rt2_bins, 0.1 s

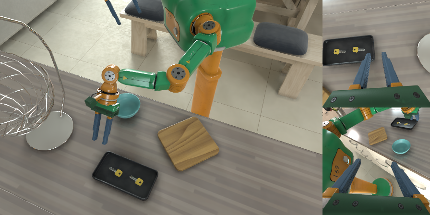R 296 -54 283, -15 80 -58, 90 -13 -41, 80. L 537 318 99, 42 39 -82, 69 -72 0, 28. Camera 507 788 829, -23 -56 -80, -92 38 0

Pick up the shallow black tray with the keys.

0 128 128 128 128 128 128 0 129 128 127 128 128 128 166
